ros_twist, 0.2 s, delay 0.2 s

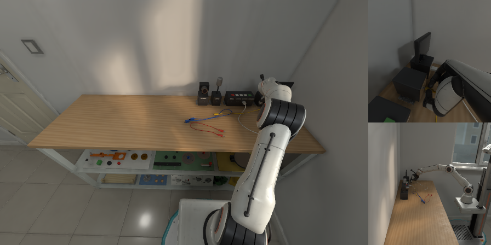R 808 -424 39, 45 1 -89, 1 -100 0, 0, tips 25 53 155, 26 79 157, 9 64 89, -14 61 79, -31 59 72. Base. Camera 23 157 614, 71 2 -71, 3 -100 0

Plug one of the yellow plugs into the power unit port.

twist: {linear: {x: 0.002, y: 0.000, z: 0.001}, angular: {x: 0.00, y: 0.00, z: 0.00}}
gripper: {position: 0.000}
thumb: {thumb_x: 0.002, thumb_y: 0.010, thumb_z: -0.005}
index: {index_x: 0.003, index_y: -0.007, index_z: -0.005}
middle: {middle_x: 0.000, middle_y: 0.000, middle_z: 0.000}
ring: {ring_x: 0.000, ring_y: 0.000, ring_z: 0.000}
little: {little_x: 0.000, little_y: 0.000, little_z: 0.000}
cmd_vel: {linear: {x: 0.000, y: 0.000}, angular: {z: 0.00}}
